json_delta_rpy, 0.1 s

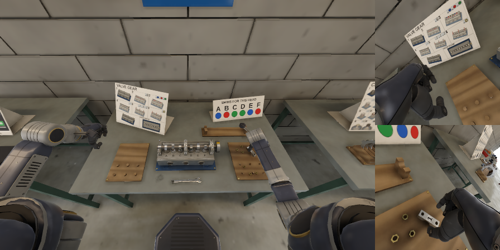R 514 -409 64, 0 0 -100, 45 -89 0, 31, tips 15 15 125, 15 79 125, 6 43 74, -10 40 66, -21 39 60. L 447 403 242, 0 0 -100, -100 -1 0, 20, tips 17 -22 106, 17 -72 108, 6 -43 74, -10 -40 66, -22 -39 60. Base. Head 0 49. Camera 111 1 742, 66 0 -75, 0 -100 0

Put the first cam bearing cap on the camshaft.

{"right": {"position": {"x": 0.1, "y": -0.3, "z": 0.8}, "rotation": {"roll": 0.0, "pitch": 0.0, "yaw": 3.5}, "grip": 0.56, "thumb": {"thumb_x": 0.0, "thumb_y": -1.6, "thumb_z": 0.0}, "index": {"index_x": -0.2, "index_y": 1.6, "index_z": 0.1}}, "left": {"grip": 0.22}}
